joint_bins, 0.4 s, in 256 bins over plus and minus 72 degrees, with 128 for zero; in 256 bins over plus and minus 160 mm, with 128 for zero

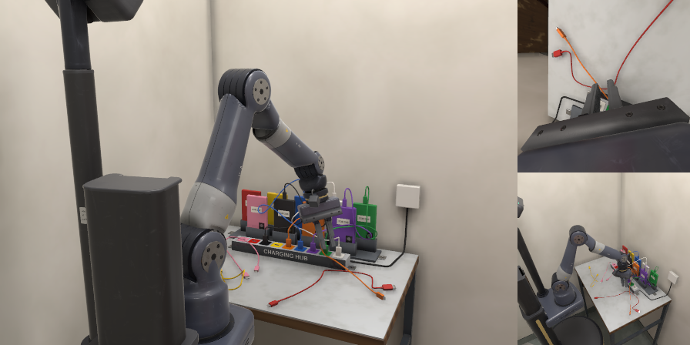R joints 24 33 91 -19 55 -36, 439 -233 103, -8 -26 -96, -39 90 -21, 16. Torso joints 494. Base. Camera -804 -391 590, 94 27 -22, 27 -96 -1

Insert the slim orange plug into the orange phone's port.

127 145 112 103 156 116 36 128 128 128 128
